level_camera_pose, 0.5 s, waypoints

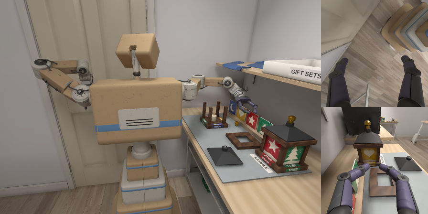R 522 369 863, 4 31 -95, -100 3 -4, 22, tips 0 -20 146, 0 19 147. L -484 414 1032, 0 100 -1, 78 -1 -62, 126, tips 0 75 146, 0 -74 147. Base. Camera 543, 0 36 93, 100 1 0
R630592466504531405400503496022t500500500i500500500 L379603508500600499578499438126t500500500i500500500 B500500500

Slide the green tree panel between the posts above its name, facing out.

R650598452512539409401500487022
